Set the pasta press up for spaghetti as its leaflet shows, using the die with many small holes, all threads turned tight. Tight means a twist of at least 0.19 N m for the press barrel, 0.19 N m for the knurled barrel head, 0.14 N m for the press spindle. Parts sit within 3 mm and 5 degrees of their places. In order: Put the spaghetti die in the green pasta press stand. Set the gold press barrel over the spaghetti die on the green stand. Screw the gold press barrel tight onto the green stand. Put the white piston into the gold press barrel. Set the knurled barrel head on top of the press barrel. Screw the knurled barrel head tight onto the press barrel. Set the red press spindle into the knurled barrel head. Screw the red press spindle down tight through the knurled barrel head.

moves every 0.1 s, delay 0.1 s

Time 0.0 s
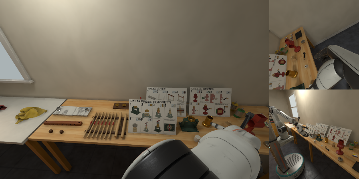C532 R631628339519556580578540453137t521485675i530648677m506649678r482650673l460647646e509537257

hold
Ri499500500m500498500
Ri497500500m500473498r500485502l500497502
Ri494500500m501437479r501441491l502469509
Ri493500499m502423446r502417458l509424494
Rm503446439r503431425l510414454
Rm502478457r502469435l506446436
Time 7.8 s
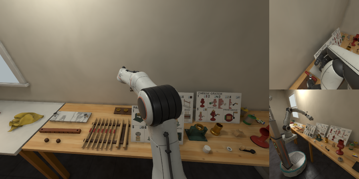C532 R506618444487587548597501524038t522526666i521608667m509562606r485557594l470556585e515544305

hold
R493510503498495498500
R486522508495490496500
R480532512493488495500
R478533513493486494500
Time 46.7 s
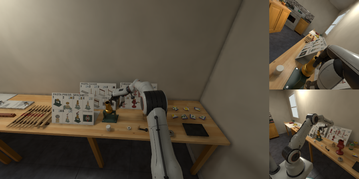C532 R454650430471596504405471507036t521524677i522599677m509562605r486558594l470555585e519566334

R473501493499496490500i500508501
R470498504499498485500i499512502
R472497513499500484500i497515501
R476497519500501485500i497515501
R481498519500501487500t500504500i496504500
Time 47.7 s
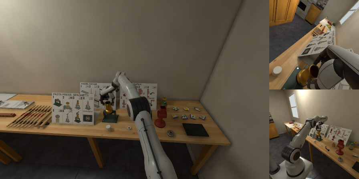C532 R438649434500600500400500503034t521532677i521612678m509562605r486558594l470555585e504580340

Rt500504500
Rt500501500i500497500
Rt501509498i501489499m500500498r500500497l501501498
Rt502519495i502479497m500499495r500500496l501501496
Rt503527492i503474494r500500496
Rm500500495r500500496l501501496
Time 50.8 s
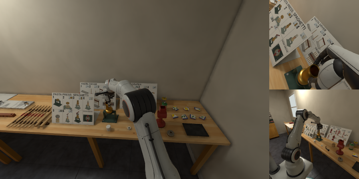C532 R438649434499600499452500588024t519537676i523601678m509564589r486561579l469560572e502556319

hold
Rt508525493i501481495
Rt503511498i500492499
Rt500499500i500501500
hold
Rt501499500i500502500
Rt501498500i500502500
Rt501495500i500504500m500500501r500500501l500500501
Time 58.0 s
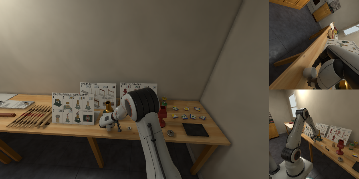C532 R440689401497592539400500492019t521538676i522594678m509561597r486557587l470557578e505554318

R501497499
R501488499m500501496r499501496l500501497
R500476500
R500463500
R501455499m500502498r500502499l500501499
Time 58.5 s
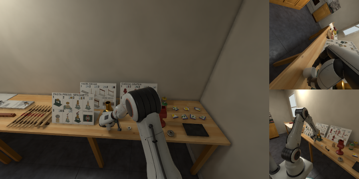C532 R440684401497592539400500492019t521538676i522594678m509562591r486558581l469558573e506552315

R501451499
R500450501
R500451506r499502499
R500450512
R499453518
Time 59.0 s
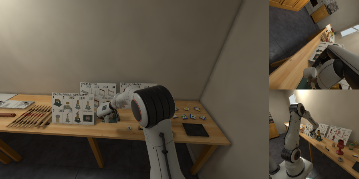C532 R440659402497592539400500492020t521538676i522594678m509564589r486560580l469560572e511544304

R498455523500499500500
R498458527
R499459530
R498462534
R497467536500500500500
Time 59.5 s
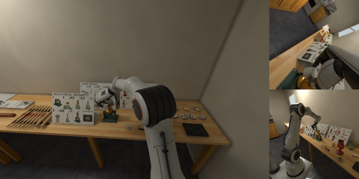C532 R439633417497592539400500491020t521538676i522594678m509564589r485561580l469560572e511546308

R497478537
R498491535
R499507523
R500516509
R500512500
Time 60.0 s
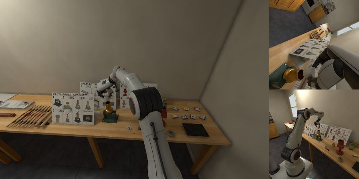C532 R437628432497593538400501491020t521538676i522594678m509564589r485561580l469560572e508555320

hold
hold
hold
Rt502512497
R502501500
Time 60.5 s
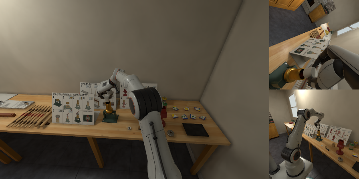C532 R437631433497592539400500491020t521538676i522594678m509564589r485561580l469560572e508555320

R502504500
R502505500
R502504500
R502504500
R502504500
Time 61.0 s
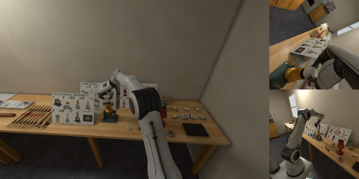C532 R438633433497592539400500491020t522538676i522594678m509564589r485561580l469560572e508555321

R502503499
R501501499
R501501499
R501502499
R501504499
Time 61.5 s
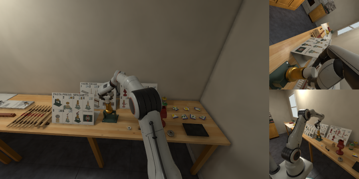C532 R438635433497592539400500491020t522538676i522594678m509564589r485561580l469560572e508556321

R501504499
R501504499
R501504499
R501504499
R501504499
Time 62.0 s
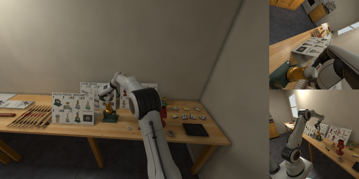C532 R438638433497592539400500491020t522538676i522594678m509564589r485561580l469560572e508556321

R501504499
R501504499
R501504499
R501503499
hold
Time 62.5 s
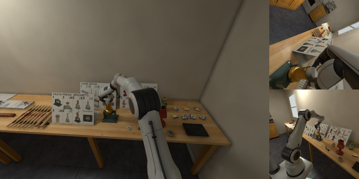C532 R438641433497592539400500491020t522538676i522594678m509564589r485561580l469560572e508556322

hold
R501499499
hold
Rt501510498i501491498
Rt500504499i500496499
Rt500499500i500501500
Ri500501500
Rt500498500i500502500
Rt500498500i500502500
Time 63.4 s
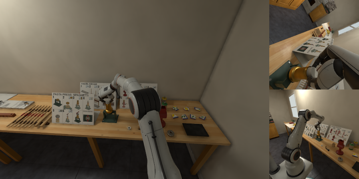C532 R438642433497592539400500491023t522536676i522597678m509564589r485561580l469560572e508557322

Rt500496500i500504500m500499502r500499501l500499501
Rt500496500m500499508r501496504l501497504
Ri500503500m500499508r500497509l502496506
Rm499500509r500498508l501498507
Rm499499508
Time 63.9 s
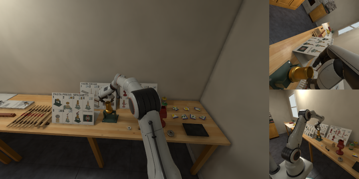C532 R438642433497592539400500491029t522532676i522601678m509563597r486557586l470556577e508557322

Rm500498506r500500503l500500502
Rm500500504r500500503l501500502
Rt499499500r500500503l501500502
Rm500501502r500500503l501500503
R501497500t500497500i500503500
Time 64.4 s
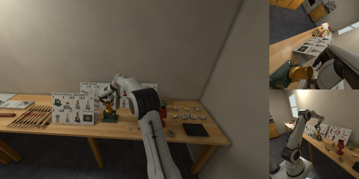C532 R438642433497592539400500491029t522532676i522602678m509562604r486557592l470556582e508557322

R501484499t500497500l500500502
R503470498r500500501
R511461488500503501500t500493500i500506500
R522464477499505500500t500489501i500510500
R531472469498506500500
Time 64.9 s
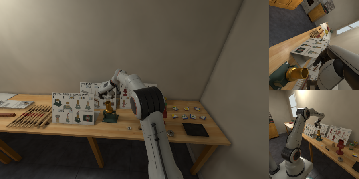C532 R441630430497592539400500494038t521526676i522608678m509562606r486557594l469556585e509553318

R536481466498506500500t500494500
R540488465498506500500
R541491465497506500500
R543494466497506500500
R543497467497506500500
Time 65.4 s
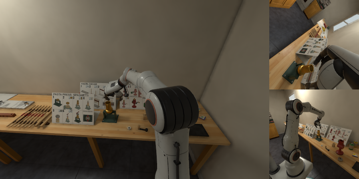C532 R463621410500593537400498506050t521517677i522615678m509562606r486557594l469556585e521538292

R544499468497506499500
R546500469497506499500
R547502471497506499500
R547503473498506499500
R547505475497507499500
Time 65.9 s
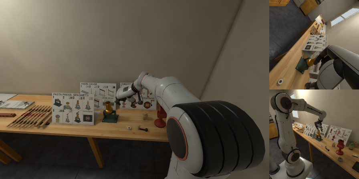C532 R487621394504594535402497517050t521517676i522615678m509562606r486557594l469556585e527534272

R549506476497507499500
R550508478497506499500
R550509480497506499500
R551511483497506499500
R551512485498506499500
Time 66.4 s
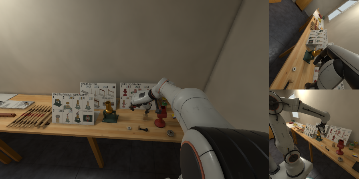C532 R513625383506595531404497528050t521517676i522615678m509562606r486557594l469556585e527534261

R551513488498507499500
R552515491497507499500
R552517494497506499500
R552518496497506499500
R551520499497506499500
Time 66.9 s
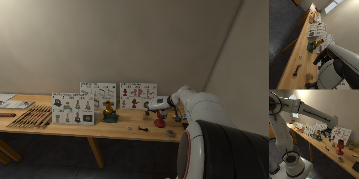C532 R538633378509596528408497538050t521517676i522615678m509562606r486557594l469556585e526534263

R551522503498507499500
R549524507498507499500
R547526509498506499500
R544529512498506499500
R542533514499506498500
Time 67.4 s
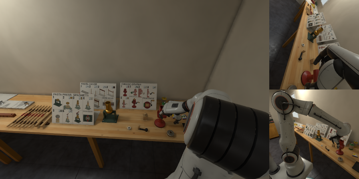C532 R564645380510597523413498549050t521517676i522615678m509562606r486557594l469556585e534535277

R535536515499506498500
R527538514499506499500
R517535510500505499500
R508529504
R502517501
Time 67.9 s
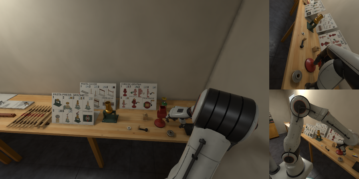C532 R578664386512597519418499557050t521517676i522615678m509562606r486557594l469556585e548541293

hold
hold
hold
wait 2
R499500499
R498500499
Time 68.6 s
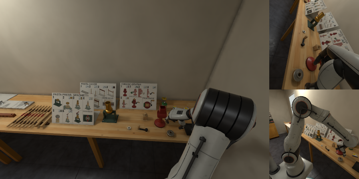C532 R579667387514597520418500557050t521517676i522615678m509562606r486557594l469556585e549542294

hold
hold
R500500500
R500501500
R499509500
R498519501t500501500
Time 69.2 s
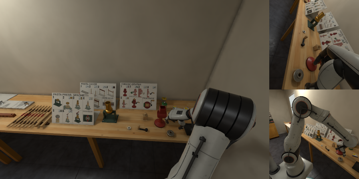C532 R578667387514597520418500557050t521517676i522615678m509562606r486557594l469556585e549542295

R499525501
R499526500t500502500i499499500
R500525499500500499500
R499525499t500502500i500498500
R499526499t500504500i500496500m500500499r500500499l501500499
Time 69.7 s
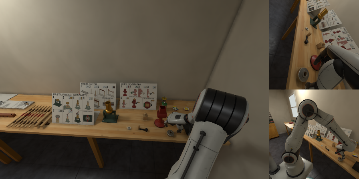C532 R578680387514597520418500557048t521519676i521614678m509562606r486557594l469556585e554545301

R500526499t500501500i500499500m499500500r500500499l501500500
R500523499m499500500r500499500
R500519499m500500501r500500501
R500511499m501500500
R500503500
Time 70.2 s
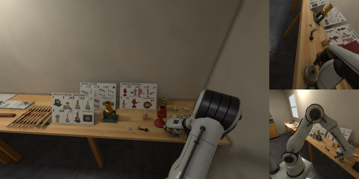C532 R578694387514597519418500557046t521520676i521612678m508562606r486557594l470556585e559551308

hold
R499499499
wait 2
Rt500506500i500495500
hold
Ri500495500
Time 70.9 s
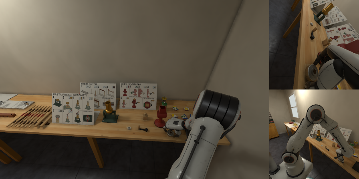C532 R578694387514597520418500557044t521521677i521611678m509562605r486557594l470556585e559551308

Rt500504500i500495500
Rt500504500i500495500
Rt500504500i501500500
Rt500504500i500501500
Rt500505499i500493499m500500499r500500499l500500499
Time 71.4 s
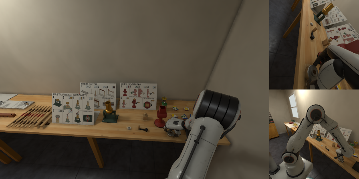C532 R578694387514597520418500557035t521528677i521606678m509562605r486557594l470556585e559551308

Rt501511498i501486498m500500496r500500496l500500496
Rt501516497i502480497m500499495l501500496
Rm500500495r500500496l501501496
Rt501518497i502482497m500500495r500500496l501501496
Rm500500496r500500496
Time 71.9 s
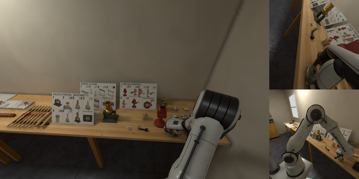C532 R578694387514597520418500557031t521530676i521603678m509561600r486557590l470556581e559551308

Rm500500496r500501496l500501497
Rm500500496r500501496l500501497
R499495500m500500496r500501496l500501497
R500485500500501500500m500500496r500501496l500501497
R502472499501502500500
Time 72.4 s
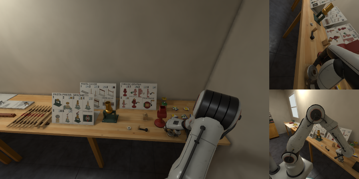C532 R578694387514597520418500557031t521530677i521603678m509562593r486558584l470558575e559551308

R506461499503503499500m500501497r499502498l500501498
R509455499503503498500
R513452499503504498500
R516452499503504498500m500501499r500502499
R518453499504504499500
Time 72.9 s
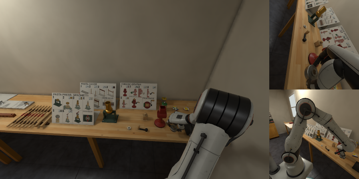C532 R582674387517596523421499561031t521530677i521603678m509563589r486559580l469559573e552543296

R518455500504504499500
R520454500503505498500
R521455500503505498500
R521455500504504498500
R524456500502505499500
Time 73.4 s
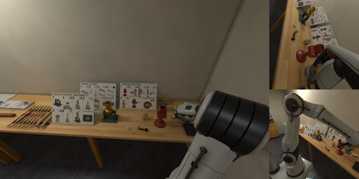C532 R593649387522593528426497568032t521530677i521603678m509564589r486561580l469559572e545538285

R525458501497507502500
R527462502495509503500
R528470502494508504500
R523479501495506503500
R512490501
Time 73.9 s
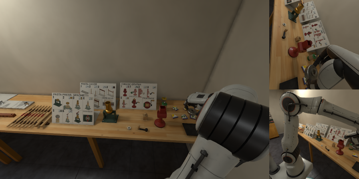C532 R609627388522595521437498577032t521530677i521603678m509564589r486561580l469559572e547538285

hold
hold
hold
hold
hold
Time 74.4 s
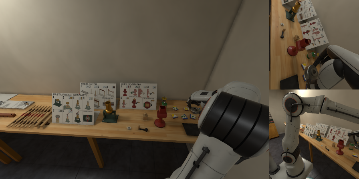C532 R610626388522596519438498578032t521530677i521603678m509564589r486561580l469559572e547538285

B501502500
B504507500
B508513500
B511519500
B514524501
B517529501
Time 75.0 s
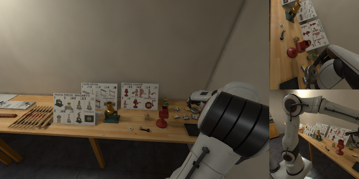C532 R610626388522596519438498578032t521530677i521603678m509564589r486561580l469559572e547538285

B520534500
B522539500
B525543501
B527547501
B529551500
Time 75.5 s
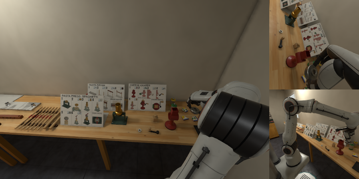C532 R610626388522596519438498578032t521530677i521603678m509564589r486561580l469559572e547538285

B531554500
B533557501
B534559501
B535560501
B536562501
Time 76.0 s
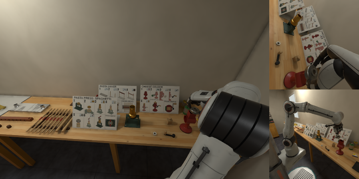C532 R610626388522596519438498578032t521530677i521603678m509564589r486561580l469559572e543538286

B536563501
B536563500
B537564500
B537563501
B536561501
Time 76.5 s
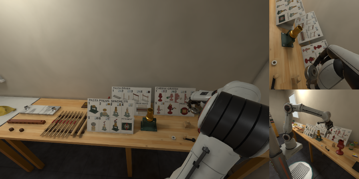C532 R610626388522596519438498578032t521530677i521603678m509564589r486561580l469559572e547538285

R500499499 B534559501
B533558500
Rt499518496 B532556500
B530552501
B528549501
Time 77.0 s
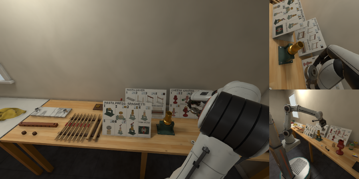C532 R610626388522596519438499578032t521530677i521603678m509564589r486561580l469559572e548538285

B526545501
Rt501517497i502482496 B524541500
B521536500
B518531500
B515526501
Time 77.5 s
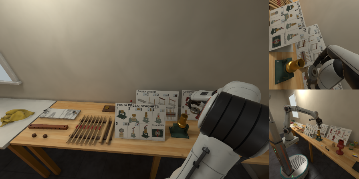C532 R610626388522596519438499578032t520531677i521603678m509564589r486561580l469559572e548538285

B512521501
B509516500
B506510500
B503505500
Rt502518496
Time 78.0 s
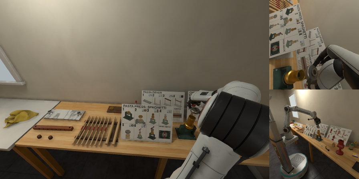C532 R610626388522596519438499578032t520530677i521603678m509564589r486561580l469559572e548538285

hold
hold
hold
R502510500498503501500
R504521500496506503500
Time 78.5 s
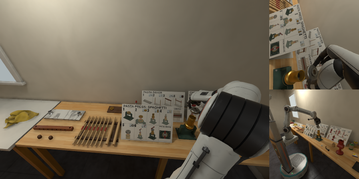C532 R610626388522596519438498578032t521530676i521603678m509564589r486561580l469559572e547538285

R503524500497505502500
R501517499499502501500
R499509499
R499502499
hold
